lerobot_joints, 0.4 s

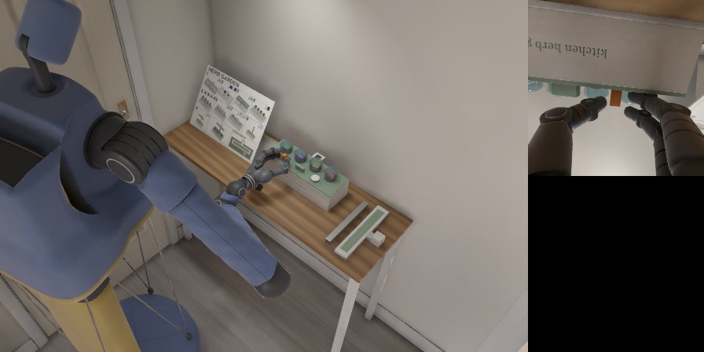R joints 6 44 -56 113 71 -25 -73, 721 -354 121, 96 -27 -2, 27 96 -5, 31, tips 0 -27 176, 15 29 179, -15 25 178. Torso joints 825. Base. Camera -536 -935 1441, 61 32 -72, 47 -88 0
{"j1.pos": 6.4, "j2.pos": 43.9, "j3.pos": -56.2, "j4.pos": 112.5, "j5.pos": 70.6, "j6.pos": -24.9, "j7.pos": -72.9, "grip.pos": 21, "thumb_x.pos": 0.0, "thumb_y.pos": -26.9, "thumb_z.pos": 176.3, "index_x.pos": 15.2, "index_y.pos": 28.5, "index_z.pos": 178.7, "middle_x.pos": -15.2, "middle_y.pos": 25.3, "middle_z.pos": 178.2, "t1.pos": 824.7, "forward.pos": 0.0, "left.pos": 0.0, "turn_left.pos": 0.0}

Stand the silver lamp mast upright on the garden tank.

{"j1.pos": 4.2, "j2.pos": 49.2, "j3.pos": -54.9, "j4.pos": 119.0, "j5.pos": 66.2, "j6.pos": -28.6, "j7.pos": -66.6, "grip.pos": 20, "thumb_x.pos": 0.0, "thumb_y.pos": -27.3, "thumb_z.pos": 176.2, "index_x.pos": 15.2, "index_y.pos": 26.3, "index_z.pos": 177.8, "middle_x.pos": -15.2, "middle_y.pos": 24.8, "middle_z.pos": 178.1, "t1.pos": 824.6, "forward.pos": 0.0, "left.pos": 0.0, "turn_left.pos": 0.0}
